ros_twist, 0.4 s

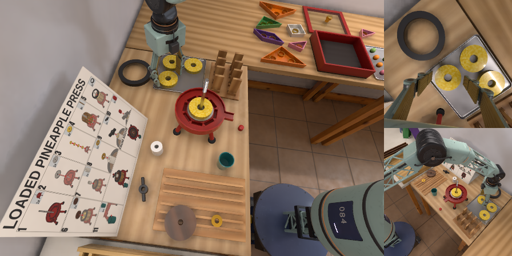R 872 -492 36, -1 0 -100, -71 -71 0, 104. Base. Camera 746 74 680, -2 -45 -89, -99 -12 8

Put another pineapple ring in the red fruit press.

twist: {linear: {x: 0.000, y: 0.000, z: -0.005}, angular: {x: 0.00, y: 0.01, z: 0.00}}
gripper: {position: 0.075}
cmd_vel: {linear: {x: 0.000, y: 0.000}, angular: {z: 0.000}}
